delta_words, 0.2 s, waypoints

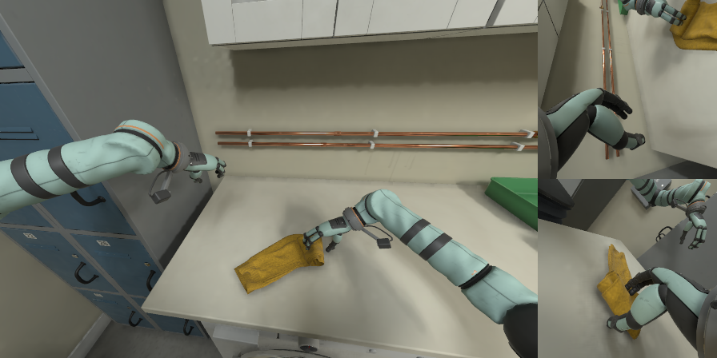R 126 458 330, -30 95 -1, -95 -30 -2, 52, tips 13 7 105, 17 72 105, 3 72 105. L -173 255 413, -21 81 54, -88 8 -46, 39, tips 12 -13 105, 18 -65 105, 3 -65 106. Base. Head 15 24. Camera 480, -2 54 84, 100 4 0

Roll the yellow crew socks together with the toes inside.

R left 2 down 1 tipleft 1 close 8t500510499i500493499m500496499 L right 0 open 1t500500500i500501500m500500500 B500500500 E500500
